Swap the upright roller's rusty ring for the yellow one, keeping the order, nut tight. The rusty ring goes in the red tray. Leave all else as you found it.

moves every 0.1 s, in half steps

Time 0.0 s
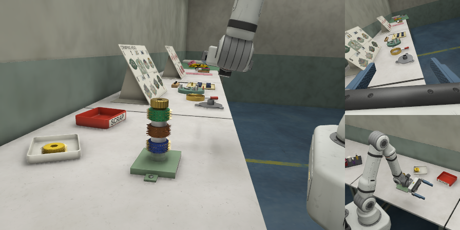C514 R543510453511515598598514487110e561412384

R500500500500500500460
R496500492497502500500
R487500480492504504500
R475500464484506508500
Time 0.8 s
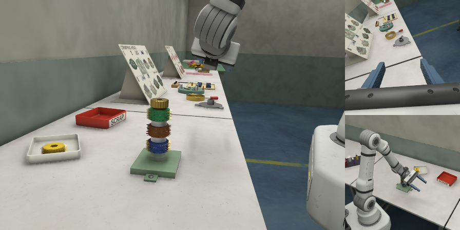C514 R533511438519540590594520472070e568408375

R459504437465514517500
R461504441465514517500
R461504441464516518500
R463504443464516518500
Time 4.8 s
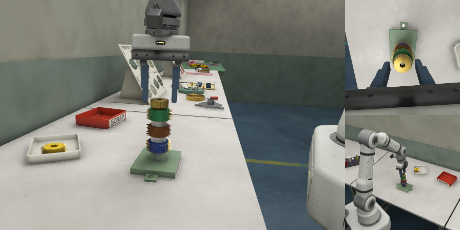C514 R496527382500600500401500510049e567408371

R500502500500612500500
R500502500500612500500
R500502500500612500500
R503502500501612498500
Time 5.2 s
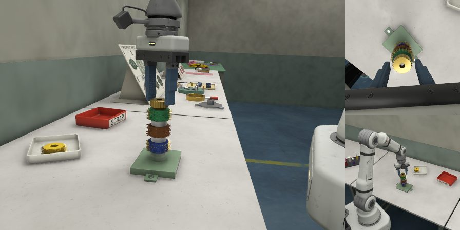C514 R496528382500600500437500578049e567408372

R500502500501608498500
R500502500500592500500
R500502500500570500500
R503500500500540500500
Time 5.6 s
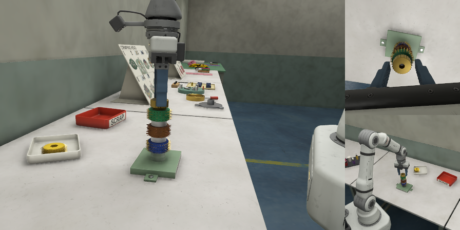C514 R497528382500600500491500600049e566408372

hold
R500500500
hold
hold
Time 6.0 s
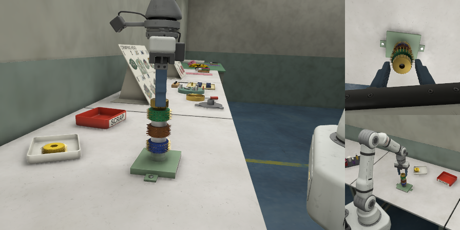C514 R497529382500600500493500600049e566408372

R498502499
R498506499
hold
hold
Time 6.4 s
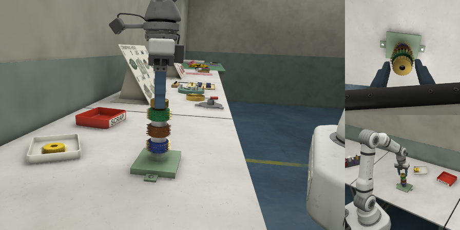C514 R496529382500600500493500600049e565409372

hold
R500498500500500500460
R500500500500500500460
R500500500500500500460
R501500498500500500460
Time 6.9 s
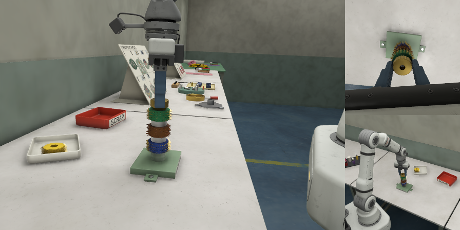C514 R496529382500600500493500600037e566409372

R500500500500500500490
R500500500500500500490
R500500500500494500490
R500500500500458500500
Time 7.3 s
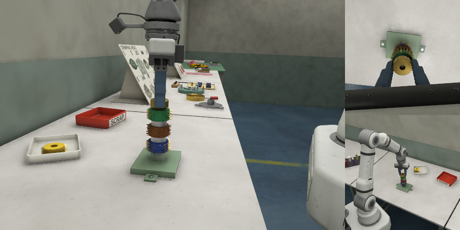C514 R496529382500600500490500599036e565409372

R500500500500420500500
R500500500500394500500
R500500500499388502500
R500500500499384502500
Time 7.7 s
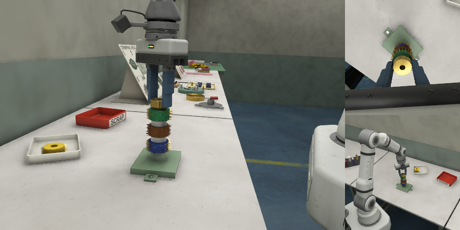C514 R496529382500600500426500567036e565409372

R500500500499384502500
R500500500499384502500
R500500500499386502500
R500500500499386502500
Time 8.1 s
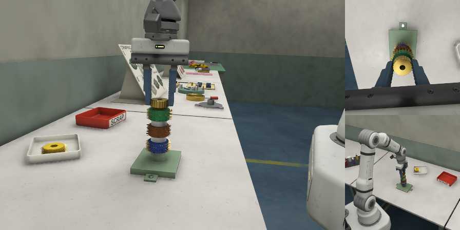C514 R496529382500600500400500494036e565409371

R500500500499384502500
R500500500497384500500
R500500500497384500500
R500500500497384500500
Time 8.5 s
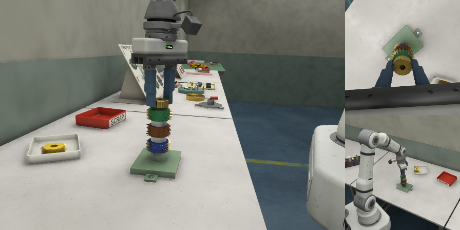C514 R496529382500600501436501423036e566409371

R500500500497384500500
R500500500497384500500
R500500500497384500500
R500500500497386500500
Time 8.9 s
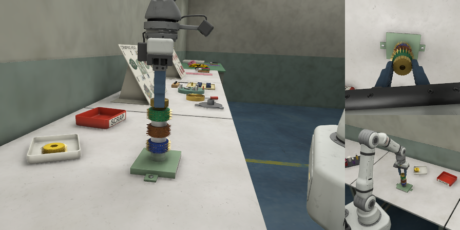C514 R496529382500600501511501401036e566408371

R500500500497386500500
R500500500498384499500
R500500500498384499500
R500500500498384499500
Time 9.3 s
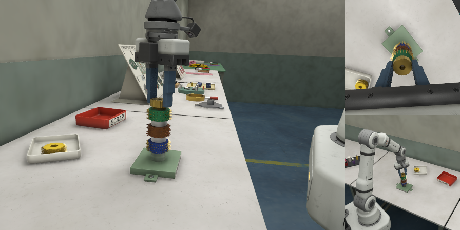C514 R496529382499600501579501439036e566408371

R500500500498384499500
R500500500498384499500
R500500500498384499500
R500500500498384499500
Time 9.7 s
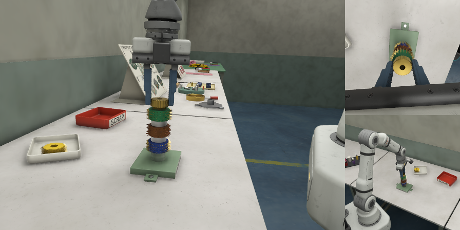C514 R496529382499600500599501516036e566408371

R500500500498384499500
R500500500498386499500
R500500500500388497500
R500500500501404498500
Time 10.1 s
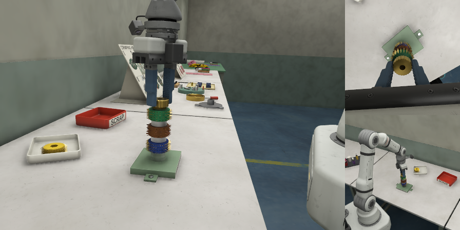C514 R496529382499600500559500581036e566408372

R500500500501428498500
R500500500500460500500
R500500500500484500500
hold
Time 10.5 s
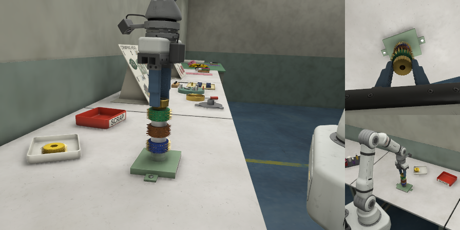C514 R496529382500600500537500593036e566408372

hold
R500500500501500498510
R500500500501500498508
hold
hold
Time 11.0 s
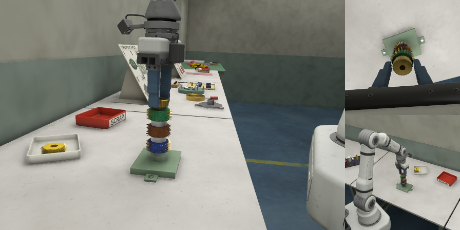C514 R496529382500600500537500593044e566408372

R500500500500506500500
R500500500500542500500
R500500500500580500500
R500498500500604500500
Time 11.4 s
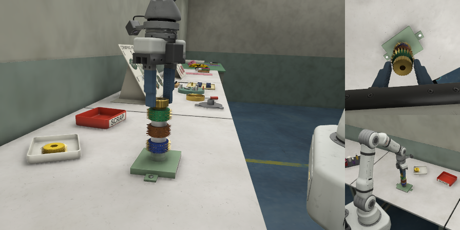C514 R496529382500600500567500574044e566408372

R501498498500612500500
R501500498500616500500
R500500500500616500500
R500500500501616498500
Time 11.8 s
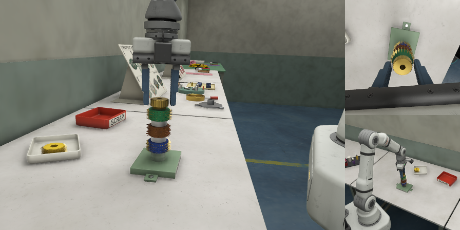C514 R496529382500600500600500503044e566408371

R500500500501614498500
R500500500500614500500
R500500500500616500500
R502498501500616500500
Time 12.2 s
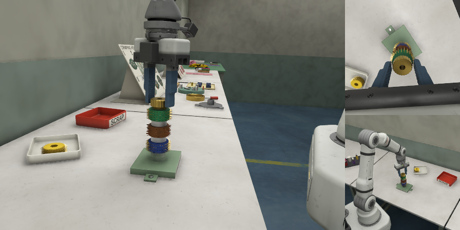C514 R496529382500600500571500430044e566408371

R500500500500616500500
R500500500500616500500
R500500500500616500500
R500500500500614500500
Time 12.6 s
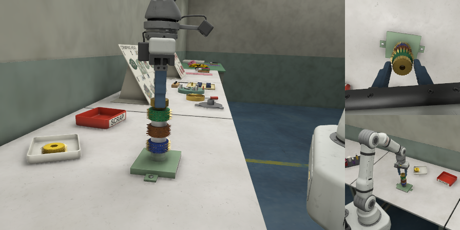C514 R496529382500600500499500400044e566408371

R500500500500614500500
R500498500500616500500
R500498500500616500500
R500500500500616500500
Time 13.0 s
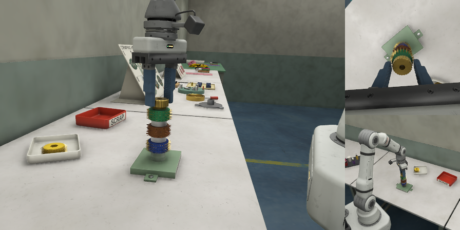C514 R496529382500600500427500432044e566408371

R500500500500616500500
R500500500500616500500
R500498500500614500500
R501500498500614500500
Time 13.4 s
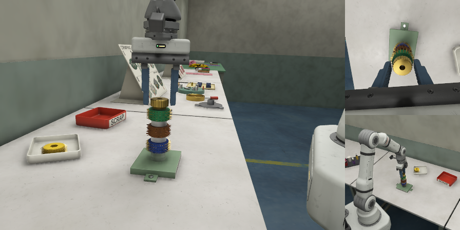C514 R496529382500600500400500505044e566408371

R500500500500616500500
R500500500500616500500
R500500500500616500500
R500500500500614500500
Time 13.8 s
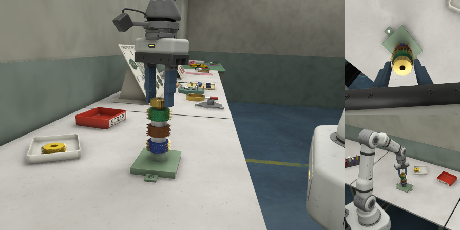C514 R496529382500600500435500576044e566408371

R500500500500612500500
R500498500500596500500
R502498501500572500500
R500500500500540500500
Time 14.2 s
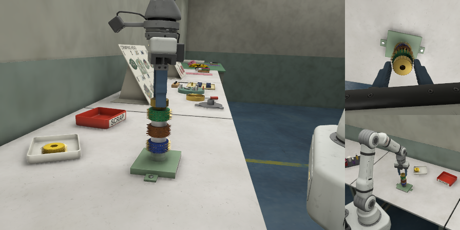C514 R496529382500600500490500599044e566408372

R500500500
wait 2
R500500500500500500500
R500500500500500500460
R500500500500500500460
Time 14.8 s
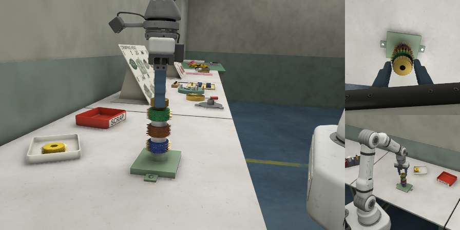C514 R496529382500600500492500600044e566408372

R502500501500500500460
R500500500500500500460
R501500498500500500490
R501500498500500500490
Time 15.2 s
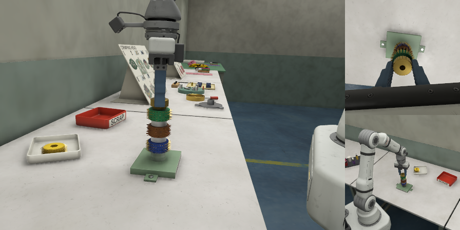C514 R496529382500600500492500600036e566408372

R501500498500478500490
R501500498500438500500
R501500498500404500500
R500500500500390500500
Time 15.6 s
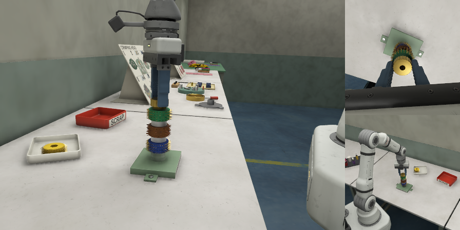C514 R496529382500600500457500590036e566408371

R500500500500386500500
R500500500500386500500
R500500500499384502500
R500500500499384502500
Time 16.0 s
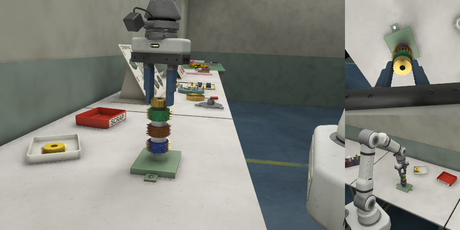C514 R496529382500600500405500533036e566408371

R500500500499384502500
R500500500499386502500
R500500500499384502500
R500500500499384502500
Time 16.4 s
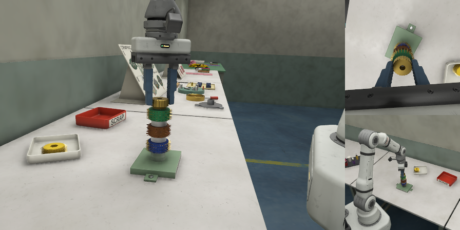C514 R496529382500600500411500454036e566408371

R500500500499384502500
R500500500497386500500
R500500500497386500500
R500500500497384500500
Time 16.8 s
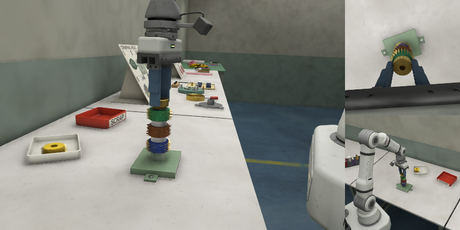C514 R497529382500600501471501404036e566408371

R500500500497384500500
R498500499498384499500
R498500499498384499500
R498500499498384499500
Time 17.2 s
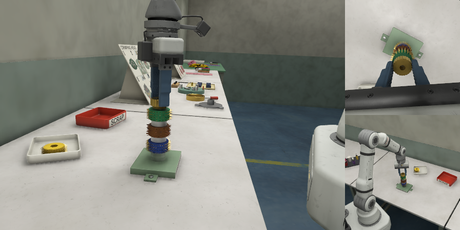C514 R496529382500600501550501413036e566408371

R498500499498386499500
R498500499498386499500
R500500497498384499500
R501500498498384499500
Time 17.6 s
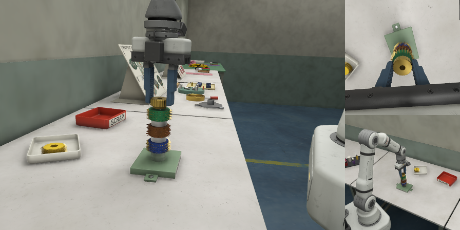C514 R496529382499600501597501475036e566408371

R501500498498384499500
R501500498498384499500
R501500498498384499500
R501500498498384499500
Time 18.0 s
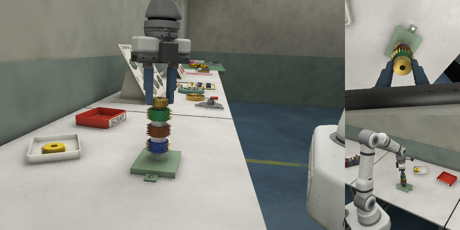C514 R496529382499600500585500553036e566408371

R501500498500396500500
R501500498500416500500
R501500498500444500500
R501500498500472500500
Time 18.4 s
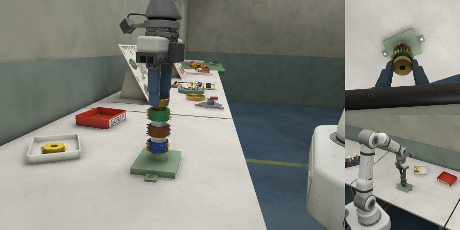C514 R496529382499600500540500592036e566408371

hold
hold
R501500498500502500510
R501500498500502500508
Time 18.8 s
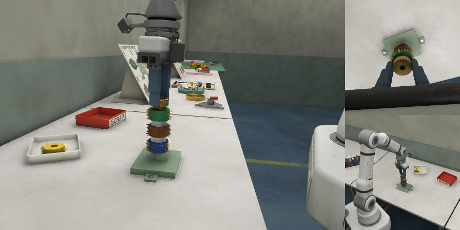C514 R496529382499600500537500593037e566408371

hold
hold
R500498500500506500500
R500498500500540500500
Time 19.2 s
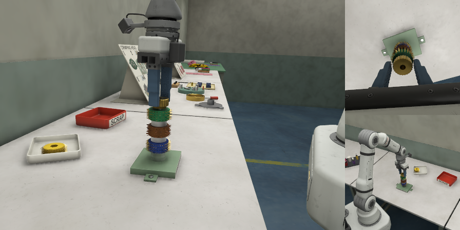C514 R496529382500600500540500592044e566408371

R500498500501580498500
R500500500501606498500
R500500500500614500500
R500500500500616500500
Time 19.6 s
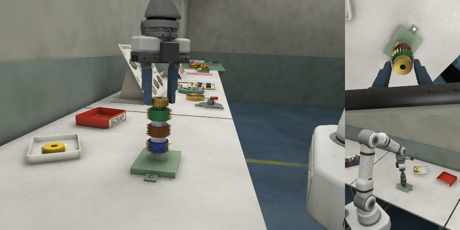C514 R496529382500600500591500542044e566408371

R502500501500616500500
R500500500500614500500
R500500500500614500500
R500500500500616500500
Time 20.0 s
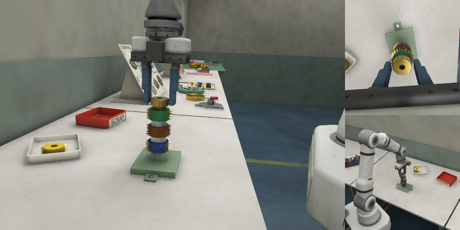C514 R496529382500600500593500464044e566408371

R500500500500616500500
R500500500500616500500
R500498500500614500500
R500500500500614500500
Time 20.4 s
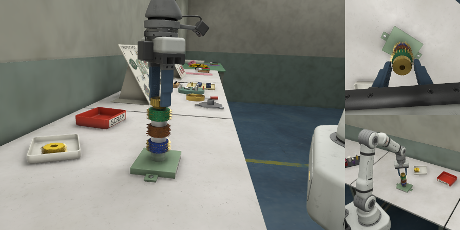C514 R496529382500600500538500408044e566408371

R500500500500616500500
R500500500498616499500
R500500500498616499500
R500500500500616500500
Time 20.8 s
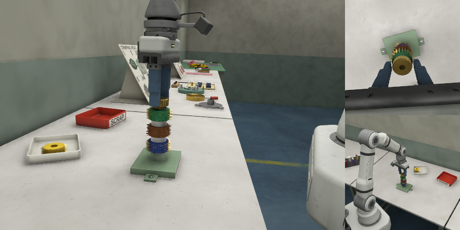C514 R496529382500600500459500409044e566408372

R500500500501616498500
R500498500500614500500
R500500500500614500500
R502500501500616500500
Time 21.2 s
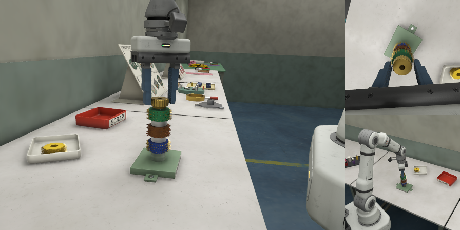C514 R496529382500600500406500465044e566408371

R500500500500616500500
R500500500500616500500
R500500500500614500500
R501500498500614500500
